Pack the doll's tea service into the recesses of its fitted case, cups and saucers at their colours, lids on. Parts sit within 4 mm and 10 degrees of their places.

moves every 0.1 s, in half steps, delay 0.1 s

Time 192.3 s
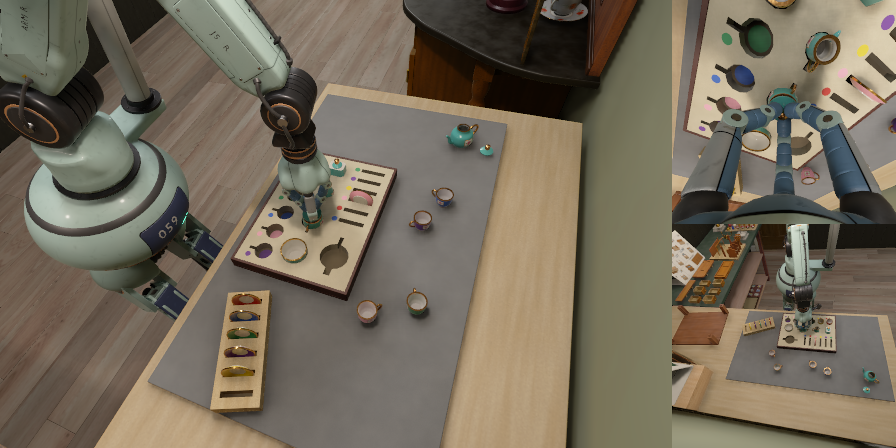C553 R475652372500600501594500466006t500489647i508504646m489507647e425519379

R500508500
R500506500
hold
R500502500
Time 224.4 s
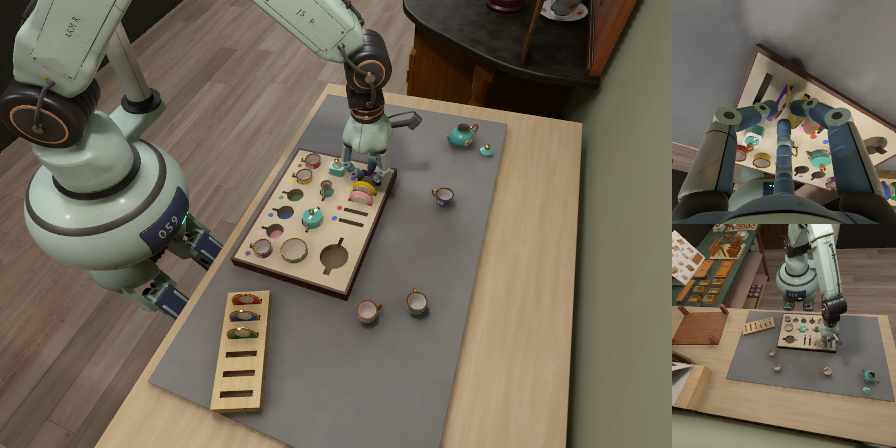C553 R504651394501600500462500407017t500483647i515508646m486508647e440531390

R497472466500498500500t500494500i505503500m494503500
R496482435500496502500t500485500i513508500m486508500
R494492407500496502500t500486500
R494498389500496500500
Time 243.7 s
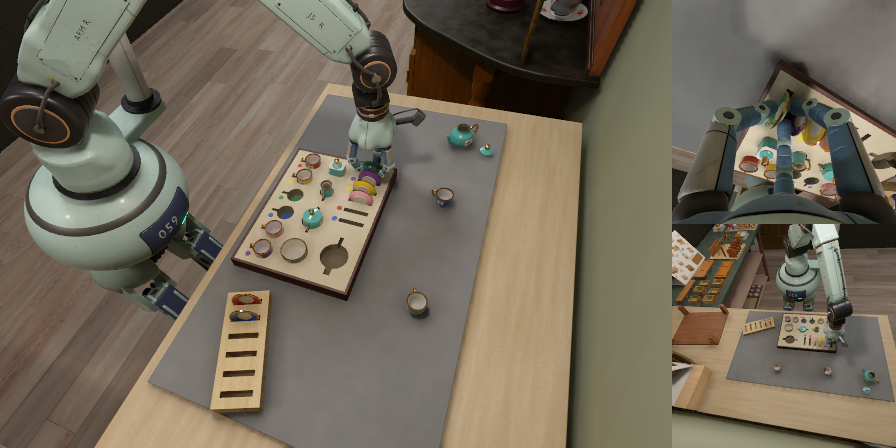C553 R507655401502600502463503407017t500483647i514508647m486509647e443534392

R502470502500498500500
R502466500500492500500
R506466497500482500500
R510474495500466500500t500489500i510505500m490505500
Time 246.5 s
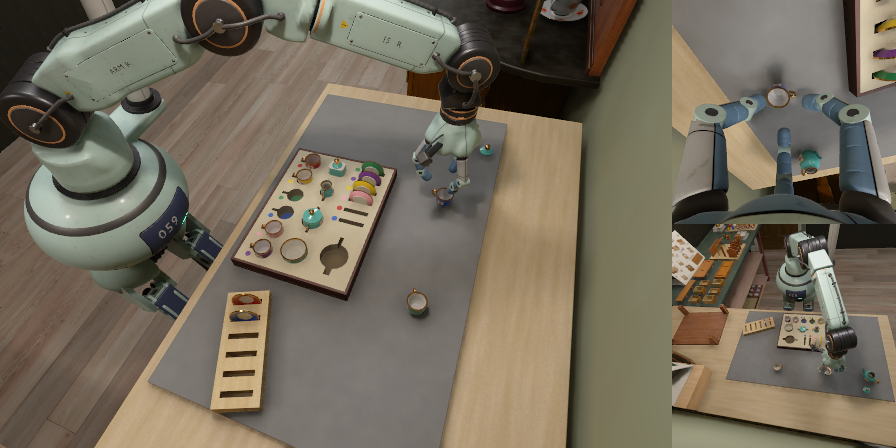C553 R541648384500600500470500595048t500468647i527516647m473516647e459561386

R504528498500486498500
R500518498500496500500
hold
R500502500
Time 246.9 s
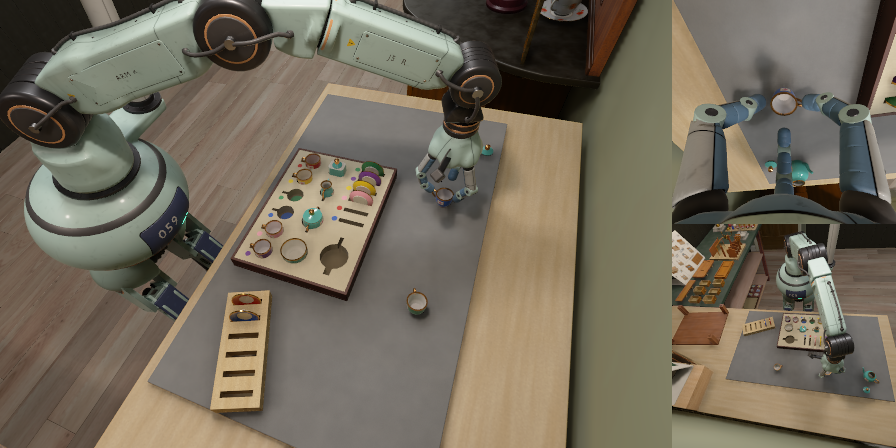C553 R543654383500600500451500587048t500468647i527516647m473516647e460566386

hold
hold
hold
R500506500500498498500
R498514500498494498500
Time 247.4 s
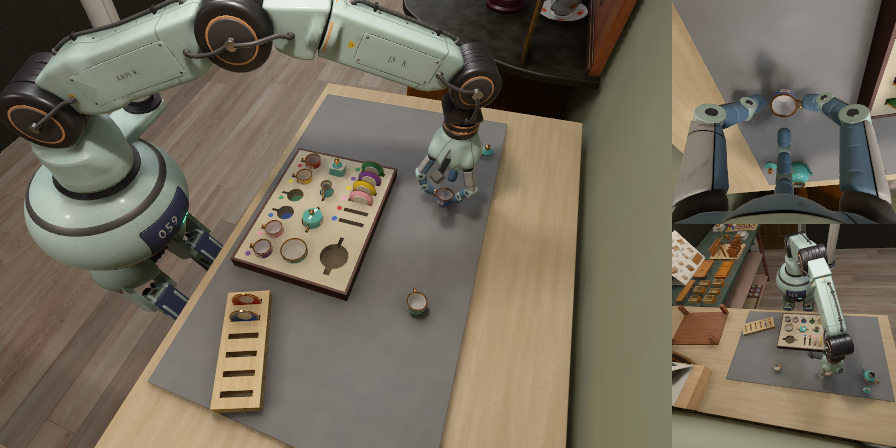C553 R543655383500600500451500587048t500468647i527516647m473516647e460566386

R498518498
R500516500t500505500i496497500m504497500
R500512500
R500508500t500505500i496497500m504497500
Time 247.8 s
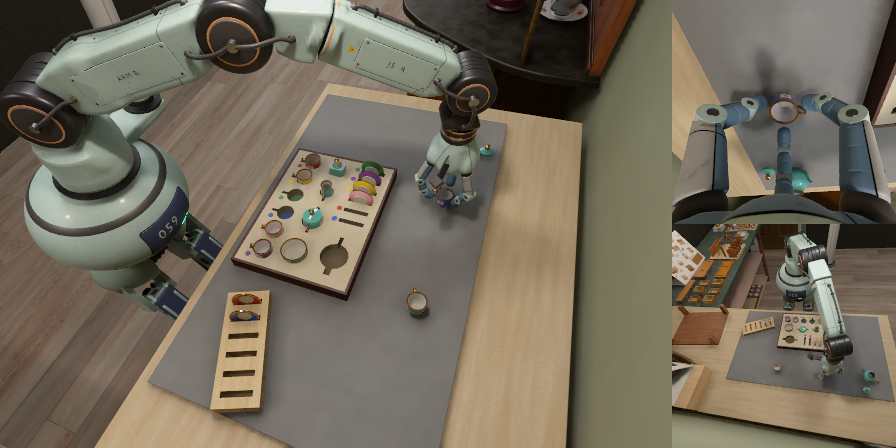C553 R543658383501600500449501586043t500471647i526515647m474515647e461567386

Rt500505500i495498500m505498500
R500502500t500505500i495498500m505498500
Rt500505500i495498500m505498500
Rt500501499i498498499m502499499
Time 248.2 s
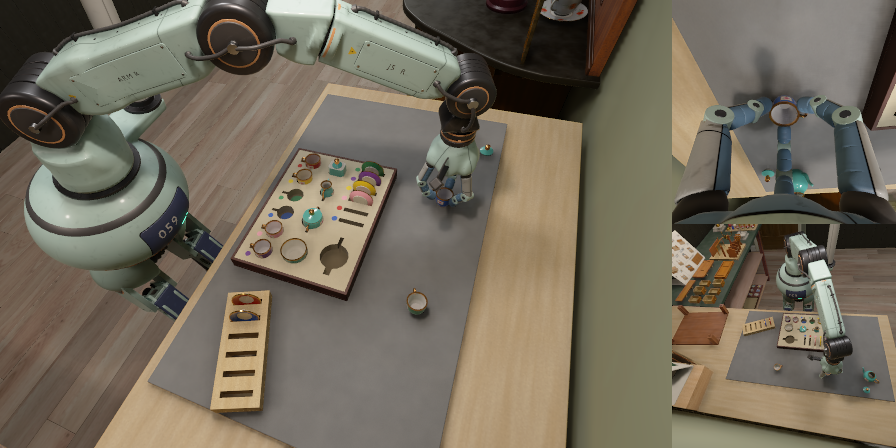C553 R543659383501600499449501586033t500476647i521513647m479513647e461567386

Rt500505498i493495497m507496497
Rt500509496i489493494m511493494
R498498500t500510496i487493494m512493494
R492488499
R482474498500498500500
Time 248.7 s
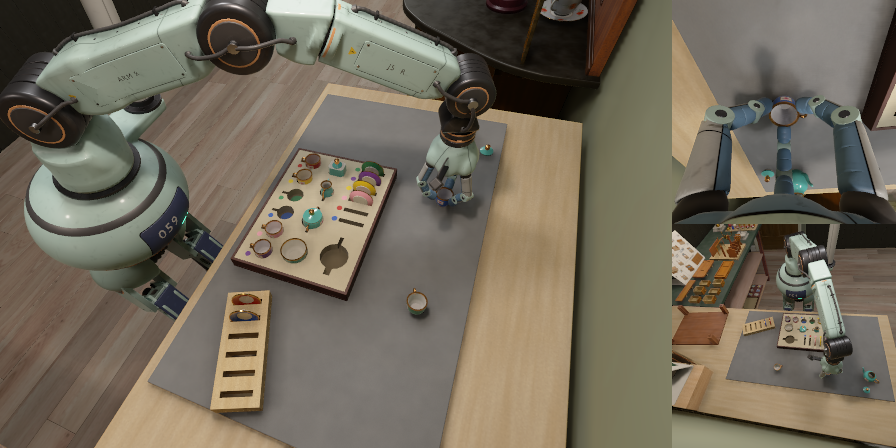C553 R543659383501600500449501586031t500477646i520512646m480512646e461567386

R456458496500494500500
R428446496500492500500
R400438493500490500500
R382440491500488502500
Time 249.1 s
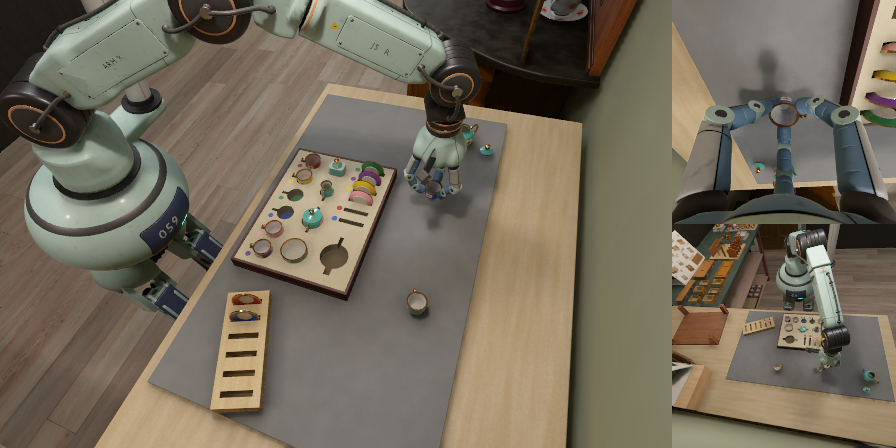C553 R534651382501600499446501584030t500477646i520512646m480512646e454552385

R374454493502486502500
R370468492502486502500
R372484493500488502500
R370494492500488502500
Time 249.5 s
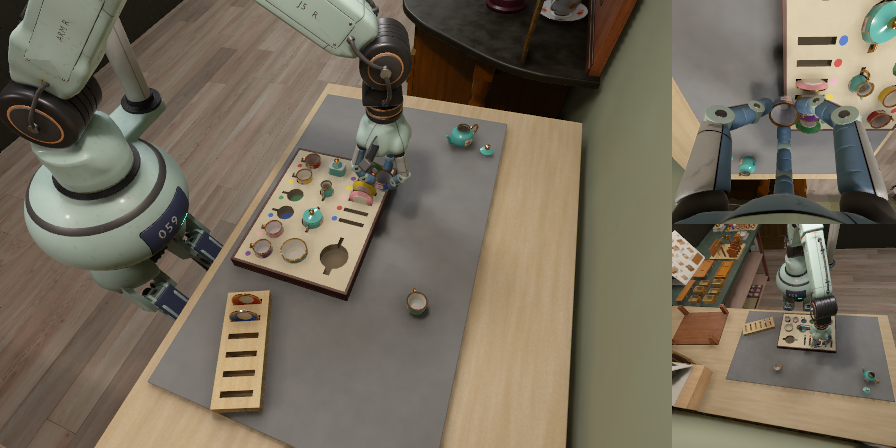C553 R507641381502600500438501578030t500477646i520512646m480512646e436528384

R372500493500486502500
R374502493500486502500
R378514493500488502500
R392526494500488502500
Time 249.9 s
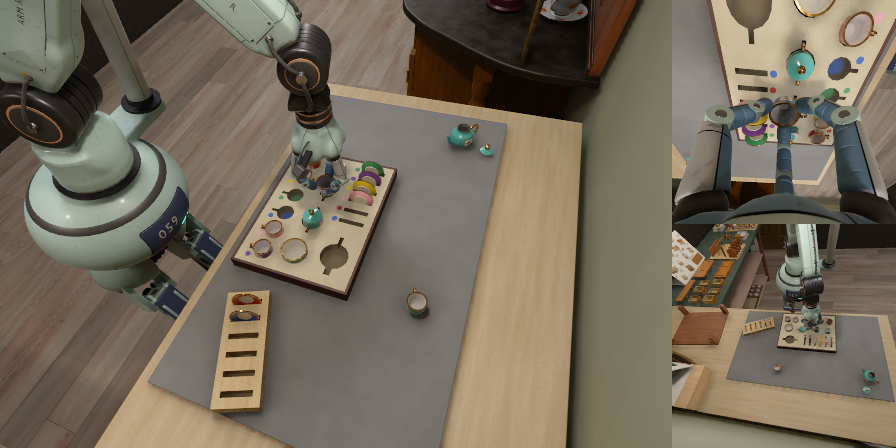C553 R479641379502600500430501572030t500477646i520512646m480512646e419515383

R416536495500490504500
R446538497
R472532498500498502500
R490522499
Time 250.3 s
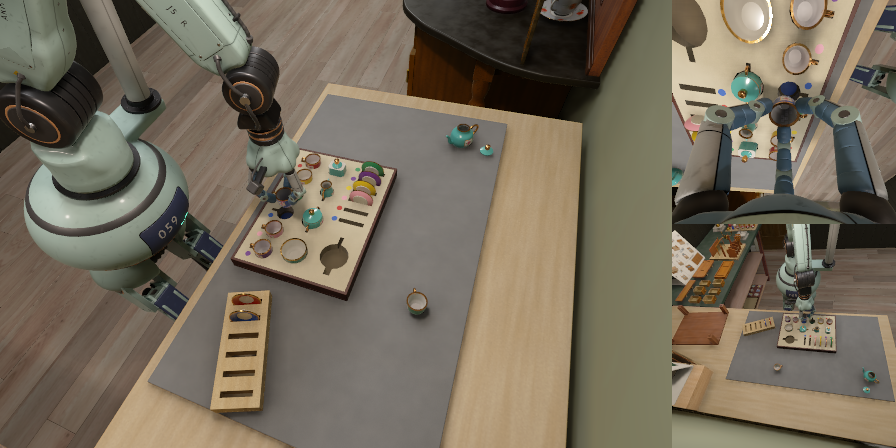C553 R461648378501600500426501567030t500477646i520512646m480512646e414512382

R498514500
hold
R500500500
hold
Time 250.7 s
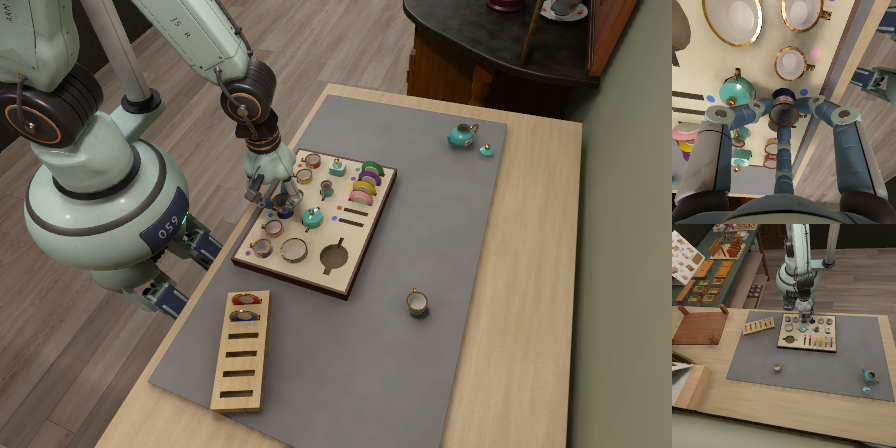C553 R460651378500600500425500566030t500477646i520512646m480512646e416513382

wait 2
R502502500
R502506500500496500500
R502508498
R500510498
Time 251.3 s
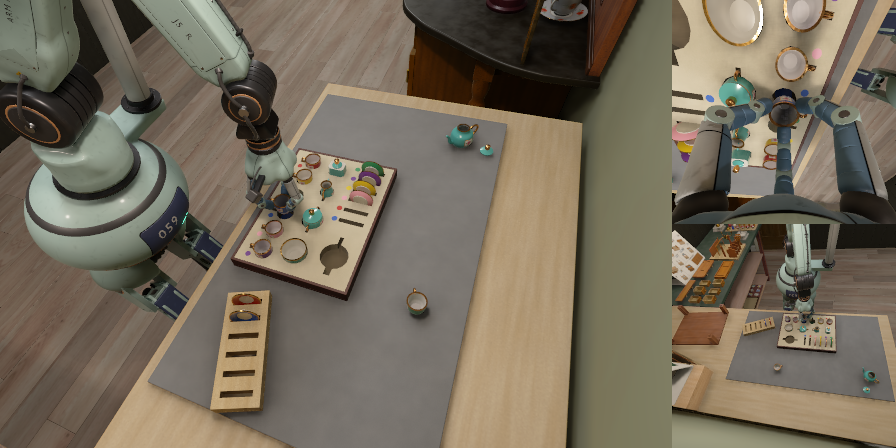C553 R460651378500600500425500566030t500477646i520512646m480512646e417513382

R500510500
R500510500
R500510500
R500510500
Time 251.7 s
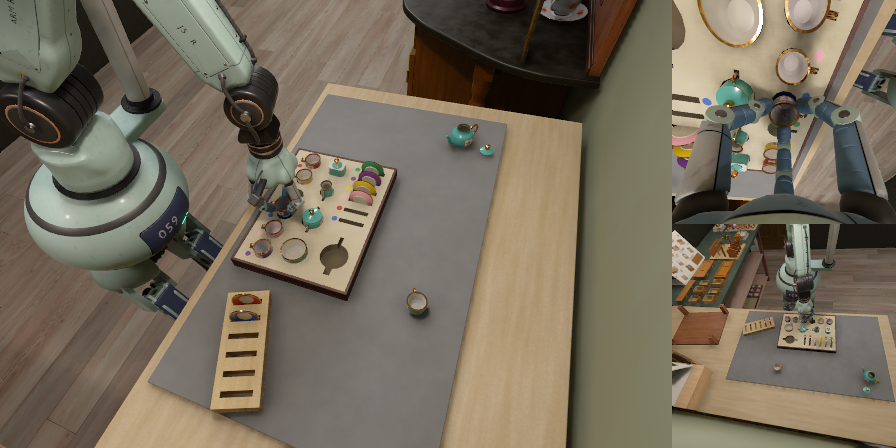C553 R460654378500600500424500565030t500477646i520512646m480512646e419515382

R500510500
R500510500
R500510500
R500510500
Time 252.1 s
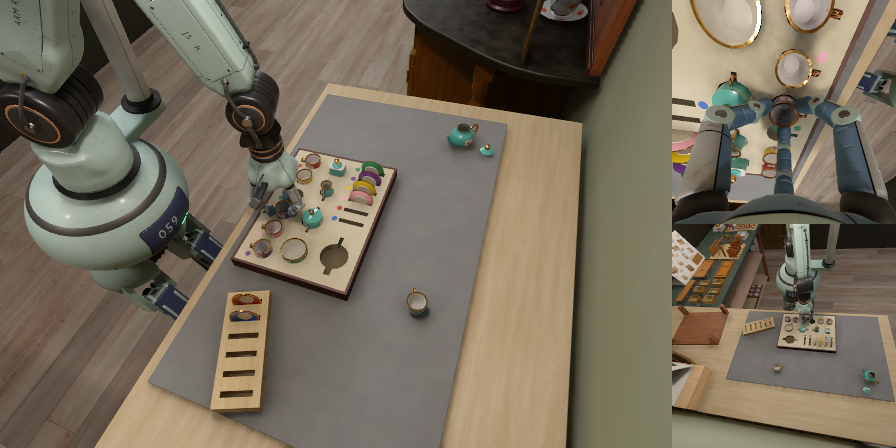C553 R460656378500600500424500565030t500477646i520512646m480512646e421516381

R500508500
hold
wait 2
Rt500505498i494497498m506496498
Rt500499500i499500500m501500500
